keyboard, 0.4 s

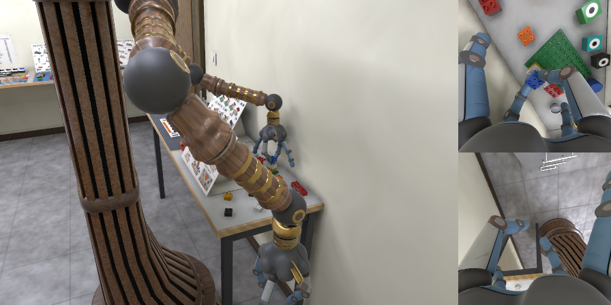R 136 746 636, 0 100 0, -85 0 52, 41, tips 0 -31 179, 146 0 157, 0 30 179, -145 0 159. L 217 784 1491, 4 100 -3, -70 0 -71, 24, tips 0 22 178, 116 0 177, 0 -21 178, -115 0 177. Base. Camera 864, 0 45 89, 100 0 0

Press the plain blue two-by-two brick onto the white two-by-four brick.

L> f4 s1 j1 x15
